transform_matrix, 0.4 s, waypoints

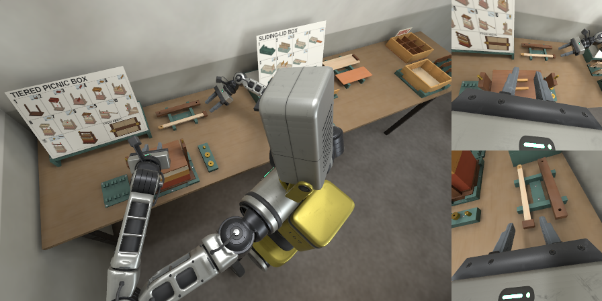R 608 -176 77, 26 74 -61, 94 -33 0, 52. L 444 219 312, 70 -44 -57, -53 -85 0, 32. Base. Camera 38 321 958, 32 -37 -87, -69 -72 6
right matrix: 0.204 0.943 0.264 0.608 0.579 -0.334 0.744 -0.176 0.790 0.001 -0.613 0.077; gripper: 0.052
left matrix: 0.482 -0.530 0.697 0.444 -0.302 -0.848 -0.436 0.219 0.822 -0.001 -0.569 0.312; gripper: 0.032
base: 0.000 0.000 0.000

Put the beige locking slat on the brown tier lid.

right matrix: 0.211 0.939 0.272 0.614 0.578 -0.344 0.740 -0.157 0.789 0.001 -0.615 0.032
left matrix: 0.482 -0.530 0.697 0.444 -0.302 -0.848 -0.436 0.219 0.822 0.000 -0.569 0.312
